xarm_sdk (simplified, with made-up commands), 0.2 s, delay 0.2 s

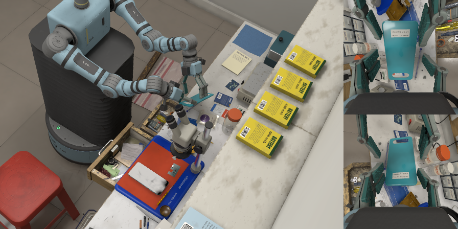R 602 -31 141, 44 55 -71, 89 -15 43, 74. L 610 25 134, 47 -36 -81, -84 10 -53, 95. Camera 1025 -1138 1739, -23 52 -83, 85 52 10
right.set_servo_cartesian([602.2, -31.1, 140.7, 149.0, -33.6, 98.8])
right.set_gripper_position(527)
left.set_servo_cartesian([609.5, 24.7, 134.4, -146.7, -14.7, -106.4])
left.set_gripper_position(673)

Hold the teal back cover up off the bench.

right.set_servo_cartesian([602.3, -31.3, 140.5, 149.0, -33.6, 98.8])
right.set_gripper_position(459)
left.set_servo_cartesian([618.0, 18.3, 121.8, -146.6, -14.7, -106.4])
left.set_gripper_position(609)
